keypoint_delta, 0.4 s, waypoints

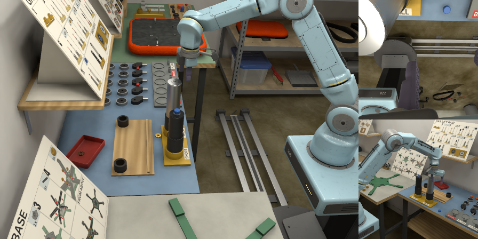R 66 614 1094, -1 100 0, -32 0 95, 62. Camera 848, 3 59 80, 100 -6 0

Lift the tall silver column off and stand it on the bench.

R472455435498500498501501499
